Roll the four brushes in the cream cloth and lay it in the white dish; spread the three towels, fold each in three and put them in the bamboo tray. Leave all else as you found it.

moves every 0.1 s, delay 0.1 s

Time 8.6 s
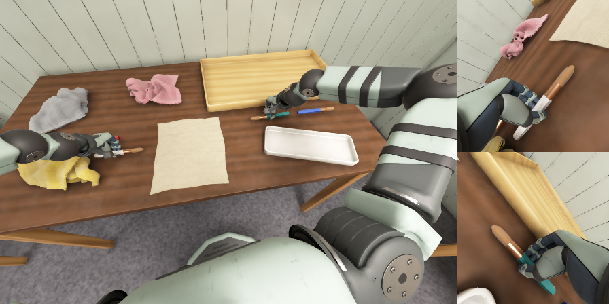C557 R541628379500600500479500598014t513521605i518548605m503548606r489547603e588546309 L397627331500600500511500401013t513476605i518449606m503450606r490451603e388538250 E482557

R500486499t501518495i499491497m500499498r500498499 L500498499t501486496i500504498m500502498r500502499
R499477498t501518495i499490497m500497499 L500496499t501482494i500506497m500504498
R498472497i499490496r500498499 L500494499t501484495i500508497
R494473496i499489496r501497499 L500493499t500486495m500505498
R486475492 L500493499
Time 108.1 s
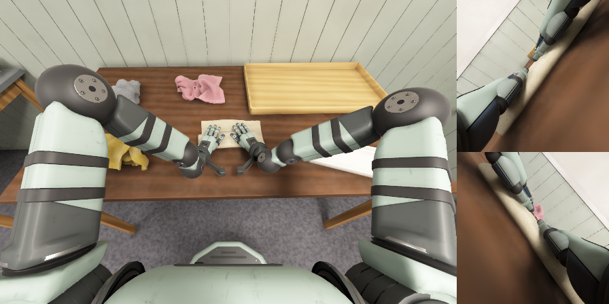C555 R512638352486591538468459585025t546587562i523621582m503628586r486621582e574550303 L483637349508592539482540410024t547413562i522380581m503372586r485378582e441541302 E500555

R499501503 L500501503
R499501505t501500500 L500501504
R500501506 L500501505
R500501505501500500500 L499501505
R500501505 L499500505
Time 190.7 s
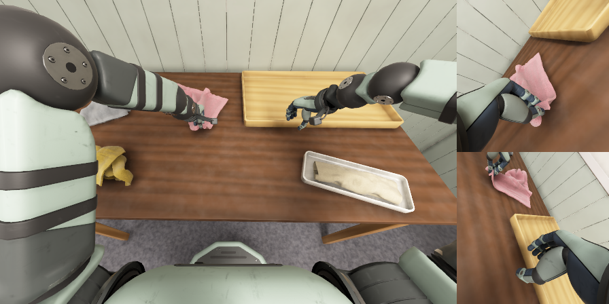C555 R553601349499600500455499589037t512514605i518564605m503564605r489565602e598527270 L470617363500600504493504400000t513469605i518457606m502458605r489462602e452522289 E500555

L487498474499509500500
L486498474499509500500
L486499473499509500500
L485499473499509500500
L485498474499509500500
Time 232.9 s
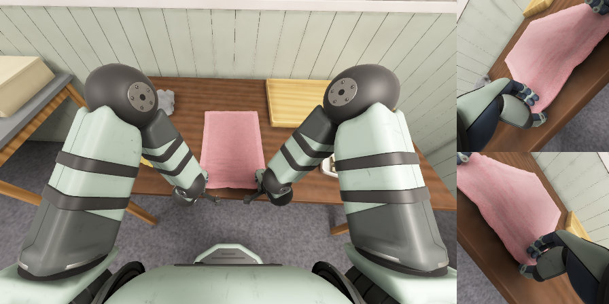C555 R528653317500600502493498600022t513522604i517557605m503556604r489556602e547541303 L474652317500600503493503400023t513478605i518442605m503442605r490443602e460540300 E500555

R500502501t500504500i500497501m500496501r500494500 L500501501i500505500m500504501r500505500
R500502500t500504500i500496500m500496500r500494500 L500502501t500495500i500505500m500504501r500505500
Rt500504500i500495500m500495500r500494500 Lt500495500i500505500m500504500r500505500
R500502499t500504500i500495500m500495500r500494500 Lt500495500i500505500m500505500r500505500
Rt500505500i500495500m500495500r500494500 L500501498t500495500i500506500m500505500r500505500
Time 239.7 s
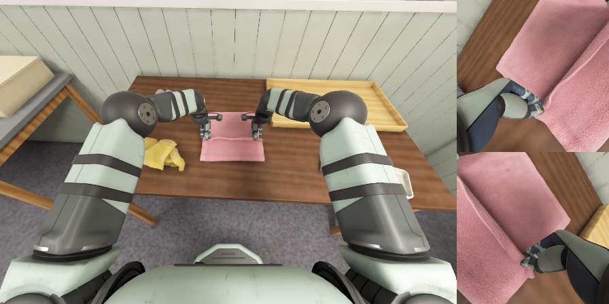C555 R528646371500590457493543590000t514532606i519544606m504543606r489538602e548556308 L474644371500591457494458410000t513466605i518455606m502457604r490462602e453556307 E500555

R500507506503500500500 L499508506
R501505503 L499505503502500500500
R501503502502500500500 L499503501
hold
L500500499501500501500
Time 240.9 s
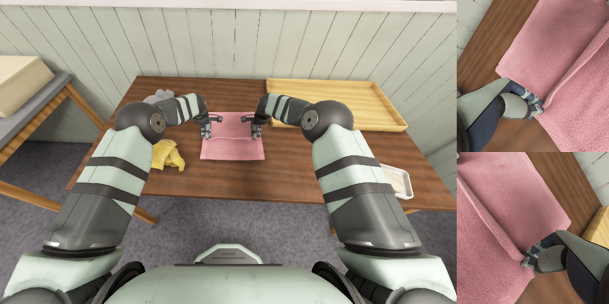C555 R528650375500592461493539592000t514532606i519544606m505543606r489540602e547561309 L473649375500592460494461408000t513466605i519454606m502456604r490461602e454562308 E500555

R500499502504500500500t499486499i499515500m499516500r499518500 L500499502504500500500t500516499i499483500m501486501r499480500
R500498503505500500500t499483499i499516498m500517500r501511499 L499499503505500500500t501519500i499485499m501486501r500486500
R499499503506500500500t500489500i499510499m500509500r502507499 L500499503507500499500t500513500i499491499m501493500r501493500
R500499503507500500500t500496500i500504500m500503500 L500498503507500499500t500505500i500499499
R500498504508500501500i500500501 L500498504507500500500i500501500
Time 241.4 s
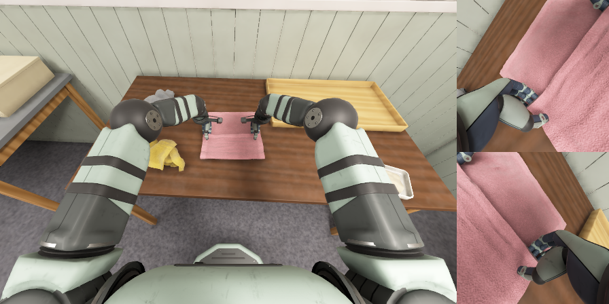C555 R528650377500595469493531595032t513517604i517561605m504562605r489559602e548560308 L473649377500595469494469405031t513483604i517438605m503439605r489440602e453560308 E500555

R500498505508500501500t500501500m500499500r500501500 L500498505507500500500t500499500m500501500
R500499505507500500500i500499500 L500499505508500500500
R500499506507500500500 L500499506508500500500
R500499507507500500500 L500499507507500500500
R500499509507500500500 L500499509506500500500
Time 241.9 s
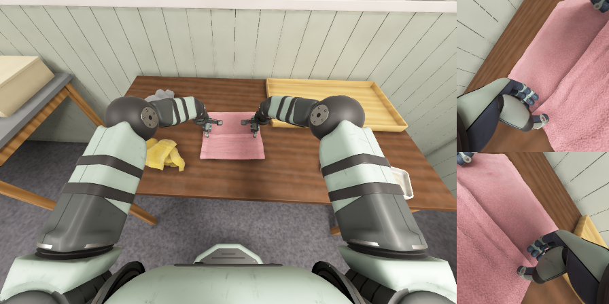C555 R528650381499598482492518598030t513518604i517561606m504561605r490561602e550558308 L473648381500598482494482402030t513482604i518439605m503440605r490439602e452558307 E500555

R500499510506500500500 L500499510506500500500
R500497511505500500500 L500497511505500500500
R500495511505500500500 L500495511505500500500
R500492510505500500500 L500492510505500500500
R500488509505500500500 L499488509505500500500
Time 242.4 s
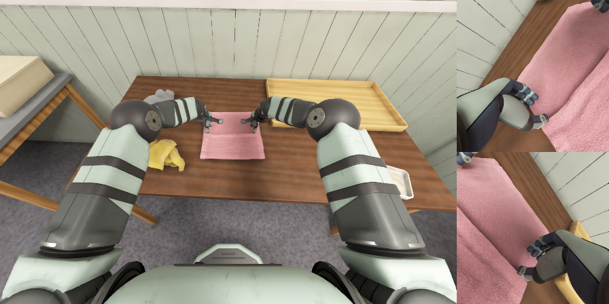C555 R528649388499600492492508599030t513518604i517561606m504561605r490561602e549560309 L473647387500600491494491401030t513482604i518439605m503440605r490439602e452561308 E500555

R500484508505500500500 L499484508505500500500
R500482505505500500500 L499482505505500500500
R500485502504500500500 L499485502504500500500
hold
hold
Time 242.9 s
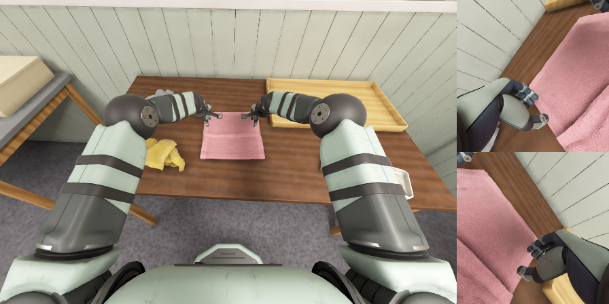C555 R528642392499600500492500600030t513518604i517561606m504561605r490561602e549557308 L473640391500600499494499400030t513482604i518439605m503440605r490439602e452557307 E500555

hold
hold
B506500500
B517500500
L500500500 B528500500
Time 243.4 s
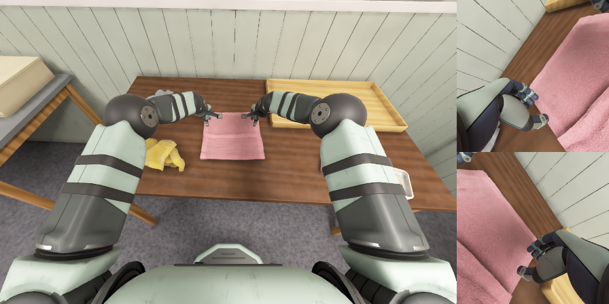C555 R528641392499600500492500600030t513518604i517561606m504561605r490561602e549557308 L473640392500600499494499400030t513482604i518439605m503440605r490439602e452557308 E500555

B537500499
B541500499
B541500500
B537500500
B529500500
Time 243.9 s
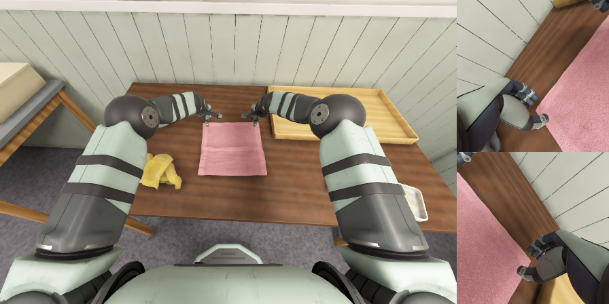C556 R528642391499600499492501600030t513518604i517561606m504561605r490561602e549557305 L473641391500600499494499400030t513482604i518439605m503440605r490439602e452557304 E500555

B518500500
hold
hold
R500497496
L500499498
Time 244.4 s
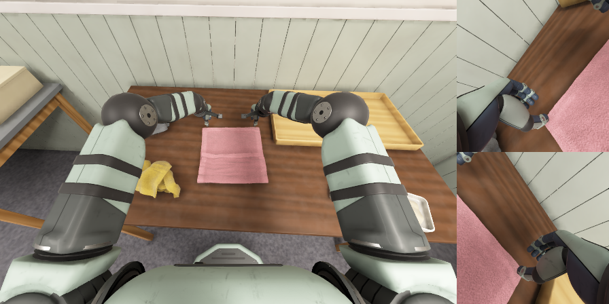C555 R528641391499600500492500600030t513518604i517561606m504561605r490561602e550556308 L473640391500600499494499400030t513482604i518439605m503440605r490439602e452556307 E500555

hold
hold
hold
hold
R500500497 L500500497
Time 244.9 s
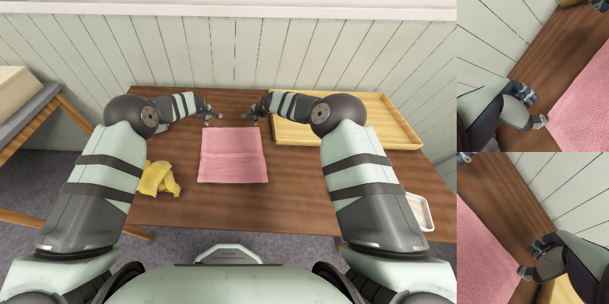C555 R528642392499600499492501600030t513518604i517561606m504561605r490561602e549557308 L473641391500600499493499400030t513482604i518439605m503440605r490439602e452557307 E500555

R500503497501500500500 L499503496501500500500
R500508496502500500500 L499508495502500500500
R501511496503500500500 L499511494503500500500
R501512495503500500500 L499513493503500500500
R501511495503500500500 L499512492503500499500
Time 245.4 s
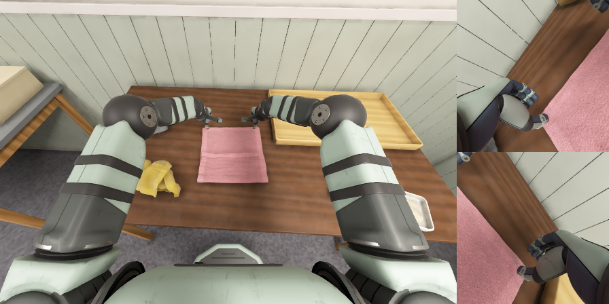C555 R528646391499600503492497600030t513518604i517561606m504561605r490561602e550558308 L473644390499600502493502400030t513482604i518439605m503440605r490439602e452557307 E500555

R500509495502500500500 L499509494503500499500
R500506497 L500506496
R500502498501500500500
L500500498
hold
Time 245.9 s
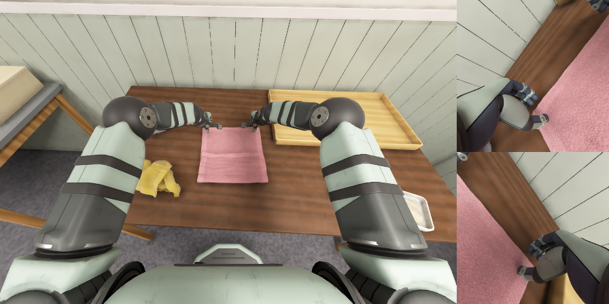C555 R528649390499600505492495600030t513518604i517561606m504561605r490561602e551559308 L473648388500600505493505400030t513482604i518439605m503440605r490439602e451559308 E500555

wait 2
R500499499
R500500499 L499500499
R500502499499500499500 L499502500
R500504499 L499504501499500500500
R500505500499500500500 L500505501
R500504500 L500503501
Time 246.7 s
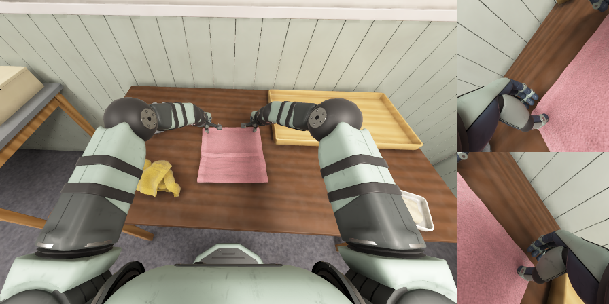C555 R528650390500600504492496600030t513518604i517561606m504561605r490561602e550560309 L473649389500600504493504400030t513482604i518439605m503440605r490439602e451560308 E500555

hold
hold
hold
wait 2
R500500499 L500500499
R500502498 L500502499
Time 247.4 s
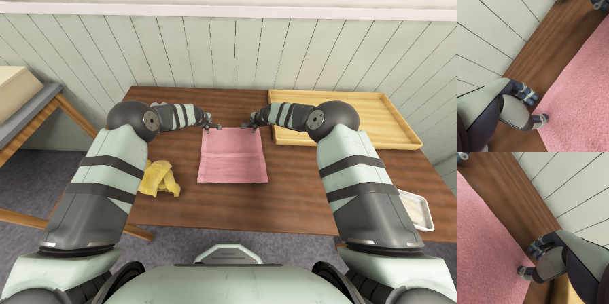C555 R528652390500600504492496600030t513518604i517561606m504561605r490561602e550562309 L473650389500600504493504400030t513482604i518439605m503440605r490439602e451561308 E500555

R500502498
R500502498 L499502499
R500502499 L499502498
R500503499 L500503498
R500504499
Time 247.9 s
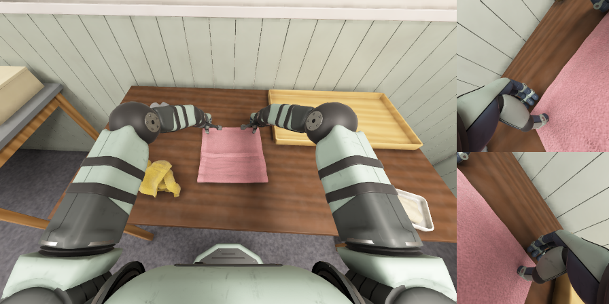C555 R528653390500600504492496600030t513518604i517561606m504561605r490561602e550563309 L473651389500600504493504400029t513482604i518439605m503440605r490439602e451562309 E500555

hold
hold
R501503498t500503500i500496499m500497500r500496500 Lt500498500i500503500m500503500r500504500
R501503496t500504500i500494500m500495500r500495500 L500503497t500496500i500504500m500505500r500506500
R501503496r500494500 L499502496i500504500
R501503496t500503500i500496500m500495500r500494500 L499502495i500504500m500505500r500506500
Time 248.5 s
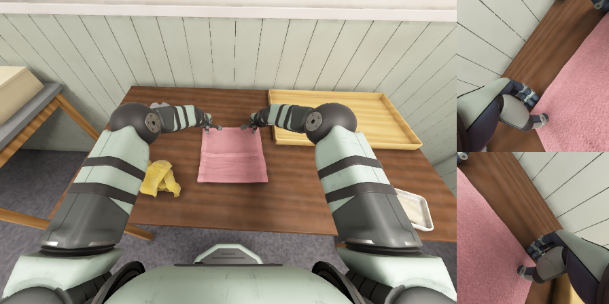C555 R528653390500600504492496600026t513519604i517557605m504558605r490558602e550563310 L473652390500600504493504400026t513481604i518441605m503442605r490443602e451563309 E500555

R500503496t500503500i500494500m500495500r500494500 Lt500497500i500504500m500505500r500506500
R500503496m500495500r500494500 L500502497i500504500m500505500r500506500
R501503496t500503501i500495500m500495500r500494500 L500502497t500498501i500504500m500505500r500506500
Rt500503501i500494500m500495500r500494500 Lt500497501i500504500m500505500r500506500
Rt500503501i500494500m500495500r500494500 L499503498t500497500i500504500m500505500r500506500
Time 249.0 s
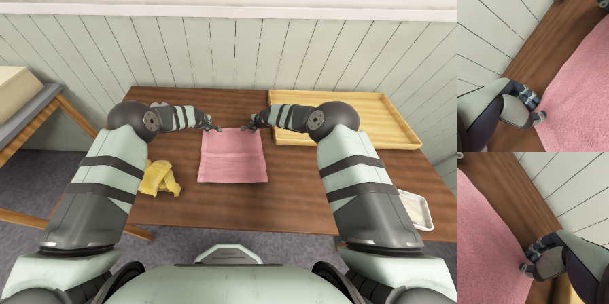C555 R528653389500600504492496600014t513524604i517550606m504551605r490549603e550562310 L473652388500600504493504400014t513476604i518447605m503449605r490451603e451561309 E500555

Rt500505500i500493499m500495500r500494500 Lt500495500i500504500m500506500r500506499
Rt500506500i500492499m500495500r500494499 L499503499t500495500i500505500m500507499r500506499
Ri500492498m500495500r500495499 Lt500495500i500505500m500507499r500505500
R500503499t500502500i500492498m500495500 Lt499500500i500505500m500508499
Ri499497499m500494500 L500503499i500506500m500507499
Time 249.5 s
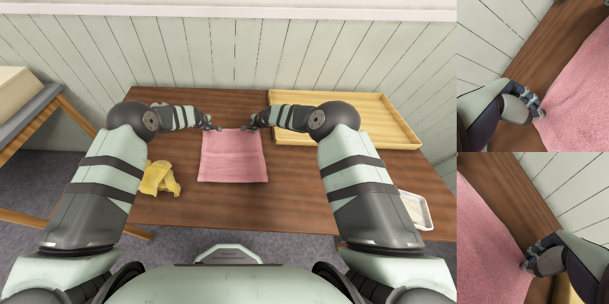C555 R528653389500600504492496600005t513527605i518546606m504543606r489540602e550562310 L473651388500600504493504400005t513472605i518454606m503455606r490460602e451561309 E500555

Rt501517494i498490496m500496497 Li500506499m501503499
Rt503531487i498482492m501493495 Li500506498
Rt505540479i498477488m501491493 Lt501484495i499508497m501507497
R501503498 Lt502472488i498514493m501511494
Rt505537480 Lt504463481i497519489m501514492
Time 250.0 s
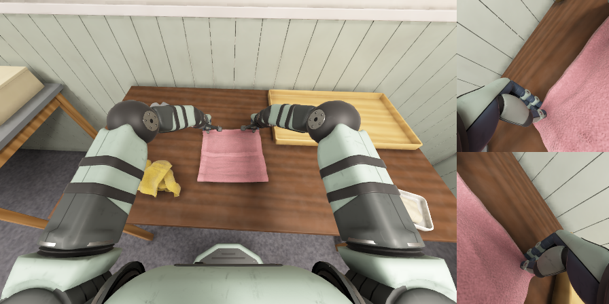C555 R528652389500600504492496600001t512529605i517543606m504542606r489539602e550562310 L473651388500600505493505400002t513474605i518459605m503458606r490462602e451561309 E500555

hold
Li498519490
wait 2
Li498520489
R500502498 L499501498
R500500498 L499500498
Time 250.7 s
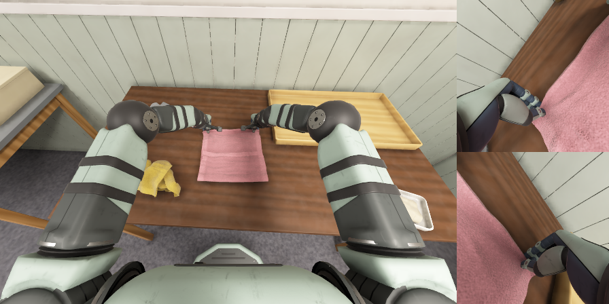C555 R528652389500600504492496600001t512529605i518544606m503542606r489539602e550562310 L473651388500600504493505400000t513471604i517458605m504459606r490462602e451561309 E500555

R500497497 L499496498
R500492496 L500491497
R500487494501500500500 L500487495501499500500
R500483493502500500500 L500483494
R500483491502500500500 L499483491502500501500
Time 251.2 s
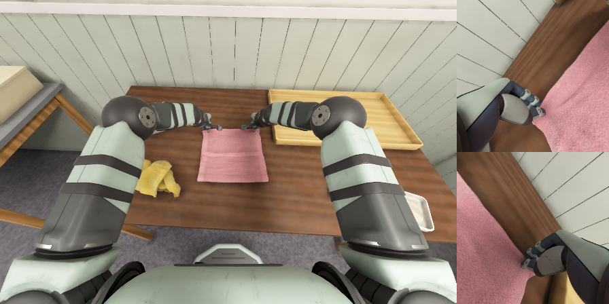C555 R528650387500600504492496600001t512530605i518544606m503542606r489539602e551558308 L473648387500600505494505400000t513471604i518459605m504459607r490462602e450557307 E500555

R500483490502500500500 L499483490
R500484489502500500500 L500484489502500500500
R500485488502500500500 L500485489502500500500
R500486487502500500500 L500486487502500500500
R500487486502500500500 L499487486502500500500
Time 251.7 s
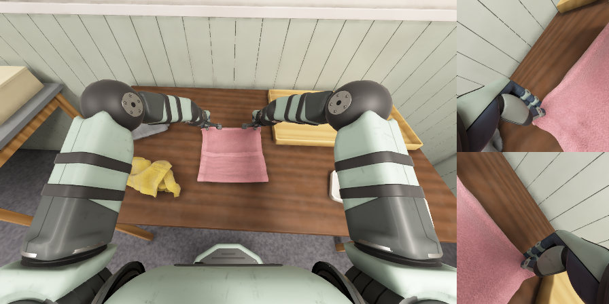C555 R528641383500600508492492599001t512530605i518544606m503543606r489539602e553548306 L473640382500600508494508401000t513471604i518459605m504459607r490462602e449548305 E500555

R500488485503500500500 L499488485503500500500
R500488485503500500500 L499488485503500500500
R500489484502500499500 L500489484502500500500
R500491483502500499500 L500490484502500500500
R500492483503500500500 L500492483502500500500
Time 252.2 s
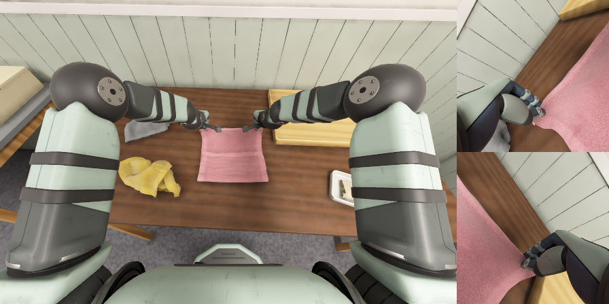C555 R528635376500599513492487599001t512530605i518544606m503543606r489539602e555540302 L473634375499599512494512401000t513471604i518458605m504459607r490462602e447539301 E500555

R501493483 L500493483502500500500
R501494483502500500500 L500494482502500500500
R500495482502500500500 L500494482502500500500
R500495482502500500500 L499495482502500500500
R500495481 L499495482502500500500
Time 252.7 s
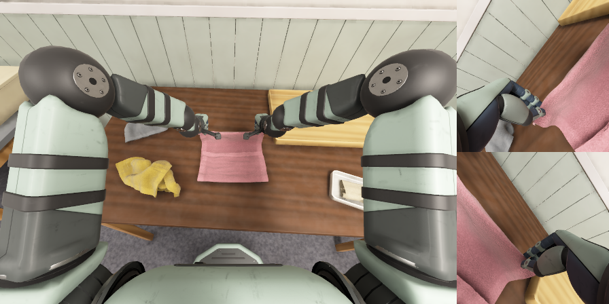C555 R528632367500599517492483598001t512530605i518544606m503543606r489539602e557534299 L473631367499599516493516402000t513471604i518458605m504459607r490462602e446533298 E500555

R500496481502500500500 L499496481502500500500
R500497482 L500497481
R500499482502500500500 L500499481502500500500
R500500482502500500500 L500500482502500500500
R500501481503500500500 L500501482503500500500
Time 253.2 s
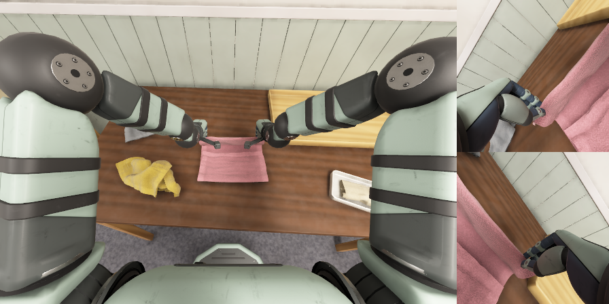C555 R529631358500598520492480598001t512530605i518544606m503543606r489539602e558530296 L473629358500598520494520402000t513471604i518458605m504459607r490462602e447529295 E500555

R500502481503500500500 L500502481503500500500
R499504481503500500500 L500503481503500500500
R500505482503500500500 L500504481503500500500
R500506482503500499500 L499506482503500500500
R500506482503500500500 L500506482503500500500
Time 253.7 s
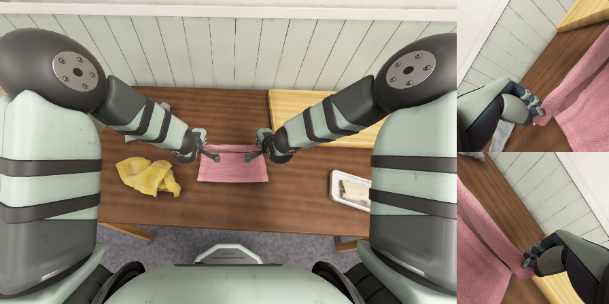C555 R528632349499597525492475596001t512530605i518544606m503543606r489539602e556529296 L473631349500597525493525403000t513471604i518458605m504459607r490462602e449528294 E500555

R499507483503500500500 L500507482
R500507483 L500507483502500500500
R500508484502500500500 L500508484503500500500
R500509484503501500500 L500509484503500500500
R500511485503501500500 L500511484502499500500
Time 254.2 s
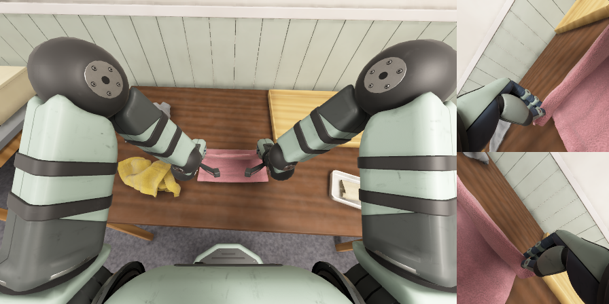C555 R529636341500596529492471595001t512530605i518544606m503543606r489539602e552532298 L473634340500595530493530405000t513471604i518458605m504459607r490462602e455531296 E500555

R500512485503500499500e485519510 L499512485502499500500e516520508
R500512485e485520510 L500512485502500500500e509523511
R500512485501500500500 L500512485e503525512
R499512486 L500512486e503525511
R499512487 L500512486e506525509
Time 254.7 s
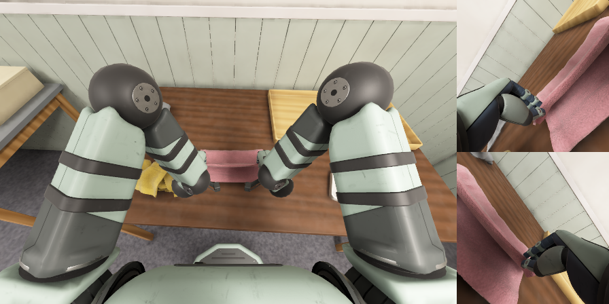C555 R529643333500594533492467594001t512530605i518544606m503543606r489539602e541543303 L473641333500594533494533406000t513471604i518458605m504459607r490462602e462543301 E500555

R500511488 L500511487e508520507
R500510488499501500500 L500510488499500500500
R500508490498501500500 L500508490498500500500
R500505493 L500505493
L499503496
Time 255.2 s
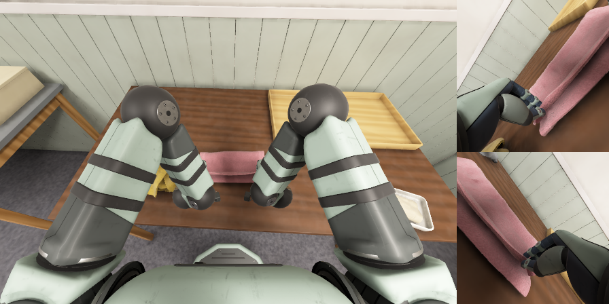C555 R529648328500595532493468595001t512530605i518544606m503543606r489539602e536550305 L473646328500595532494531405000t513471604i518458605m504459607r490462602e466550303 E500555

hold
L500500498
R499500498
hold
hold
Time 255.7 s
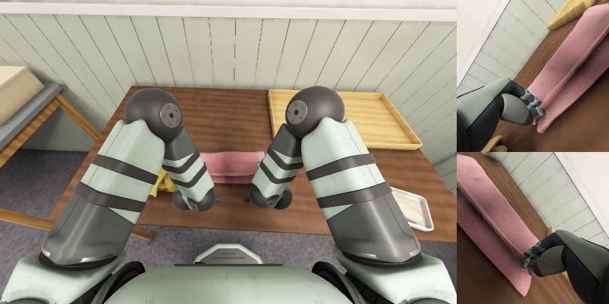C555 R529648328500595531493469595001t512530605i518544606m503543606r489539602e535551305 L473647327500595531494531405000t513471604i518458605m504459607r490462602e466551303 E500555

hold
R500499500 L500499500
R500499502 L500499502
R500500503 L500499504
R500500503 L500500504
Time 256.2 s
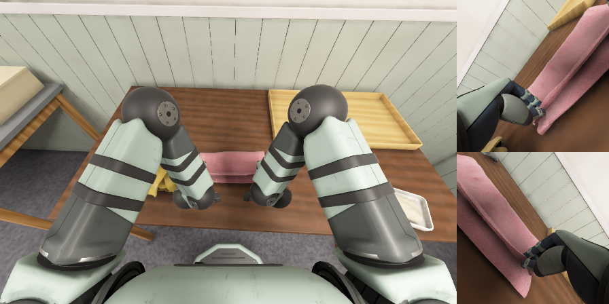C555 R529648329500595531493469595001t512530605i518544606m503543606r489539602e536550305 L473647328500595531494531405000t513471604i518458605m504459607r490462602e465550303 E500555

hold
hold
hold
R500499498500499500500
hold
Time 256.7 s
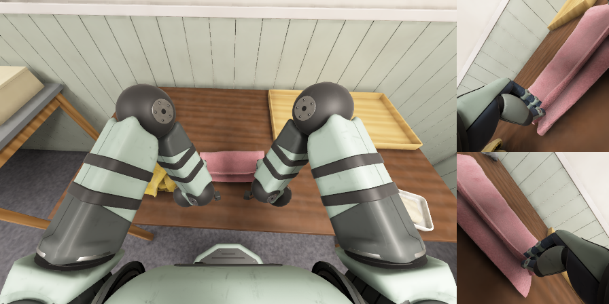C555 R529648330500595531493469595001t512530605i518544606m503543606r489539602e538549305 L473647329500595531494531405000t513471604i518458605m504459607r490462602e464549303 E500555

R500500498499500500500t505532484i498479490m501490495r500501500 L499499498t503469484i498517491m501511493r500498500
R500500497t502516493i500495497m501501497r499508501 L499499497499500500500t501484493i499503497m500499497r499493500
R500500496498500500500t501496499i500510499m501512499r499516501 L499499496498500500500t500504499i500487500m500486498r499481500
R500500494497500500500t500488500i500516500m501517500r500516500 L499500495497500500500t499512500i500483500m501482499r499480500
R500499494496500500500t500484501i499516499m501515500 L500500494496500500500t499515501i500483499m501484499r500486500
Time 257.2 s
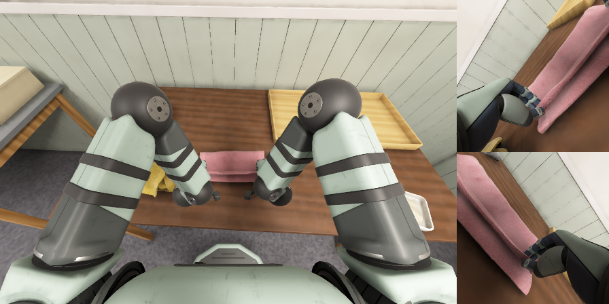C555 R529649329500596529492471595007t513530603i518549606m503550605r488550603e539547305 L473647328500596529494529404007t513470603i517451605m503450605r489450603e462548303 E500555

R500499494495500500500t500489501i500509499m500508500r501508499 L500499494495500500500t499510501i500490500m500491500r501493500
R500499493494500500500t500496500i500502499m500502500 L500499493494500500500t500503500i500497500m500498500
R499499492494500500500 L500499492494500500500
R499499492494500500500 L500499492494500500500
R499499491494500500500 L500499492494500500500i500501500
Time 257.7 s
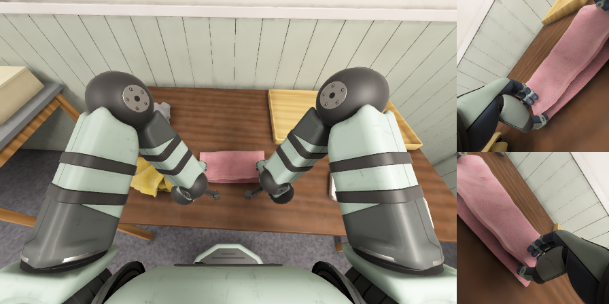C555 R529649326500598519493481598031t513518604i518561605m503561605r489560602e545542303 L473647325500598519494519402030t513482604i518439605m503439605r489439603e456544303 E500555

R499499491494500500500 L501499491494500500500
R499499490494500500500 L501499490493500500500
R500499489493500500500 L500499489493500500500
R500499488492500500500 L500499488493500500500
R500497488492500500500 L500497488492500500500
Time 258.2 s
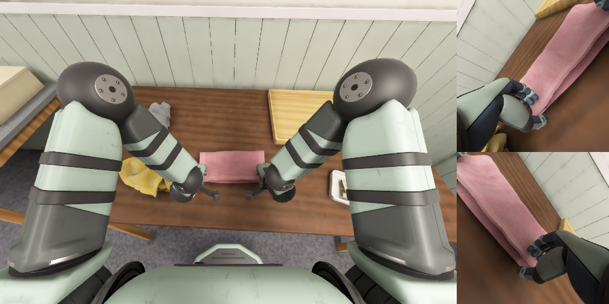C555 R529648321500600507493493599031t513518604i518561605m503561605r489561602e550538302 L473647320500600507494507400030t513482604i517440605m503439605r490439603e450540302 E500555

R500495489492500500500 L500495489492500500500
R500492491493500500500 L500492491492500500500
R499490492493500500500 L500490492493500500500
R499487494493500500500 L500487495494500500500
R500485497494500500500 L500485497494500500500
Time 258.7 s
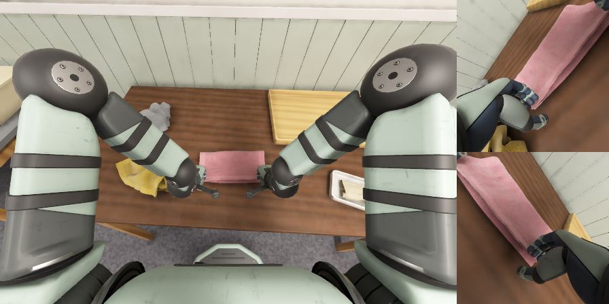C555 R529645316500600494493506600031t513518604i518561605m503561605r489561602e555533298 L473644315500600494494494400030t513482604i517440605m503439605r490439603e443534299 E500555

R500487498496500500500 L500487498496500500500
R500493499 L501493499498500500500
hold
R500499500
hold
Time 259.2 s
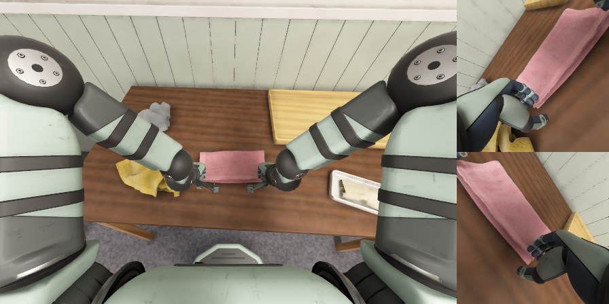C555 R529641315500599489493511599031t513518604i518561605m503561605r489561602e559528294 L473640315500599489494489401030t513482604i517440605m503439605r490439603e439530296 E500555

hold
R498500500501500500500t500498500i500502500m500502500r500503500 L500500500501500500500t500503500i500497500m500497500r500497500
R497502503502499500500t500495500i500505500m500505500r500506500 L502501502503500500500t500505500i500495500m500495500r500494500
R495504506504499500500 L504503506505501500500i500495500
R495506509507499500500 L506506509506501500500
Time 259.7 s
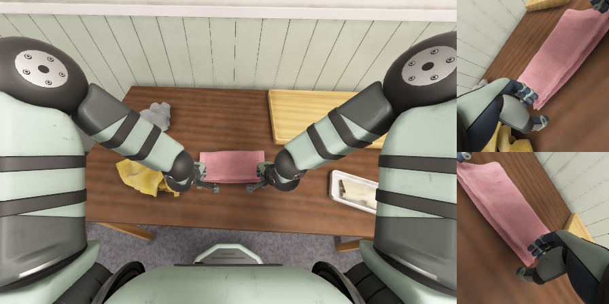C555 R528642317500600491492509599037t512515604i518564605m503564605r489565602e558528295 L474640316500600491494491401036t512485604i518436605m503436605r489435603e440530296 E500555

R495508510508499500500 L505508511508501500500
R496510511509499500500 L505510510509501500500e513516510
R498510510509500500500 L503510508509500500500
R500509508508500500500 L502509506508500500500
R500506505506500500500 L501506503505500500500
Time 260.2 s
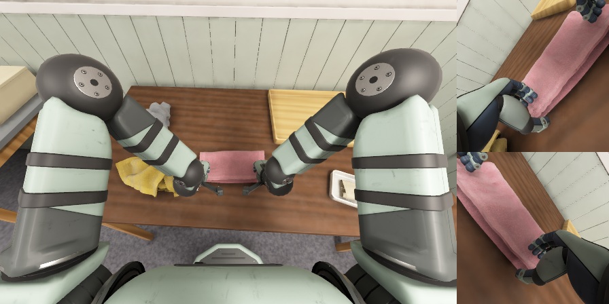C555 R526646323500600505491495599040t512513604i518566605m503566605r489566602e551534299 L476645321500600505492505400040t512487604i518434605m503435605r489433602e447536300 E500555

R499504502 L501504501503500500500
R499502500501500500500
hold
hold
hold
R500501499501500500500 L500502500501500500500
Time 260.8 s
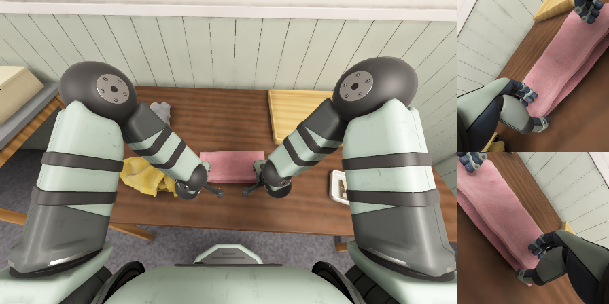C555 R526648324500600509491491599040t512513604i518566605m503566605r489566602e549538301 L476646323500600509492509401040t512487604i518434605m503435605r489433602e451539301 E500555

R500504499 L500504501
R500505500501500500500 L500506501501500500500
R500505500 L500505501
R499505500501500500500 L500505501501500500500
R499505499 L500504501
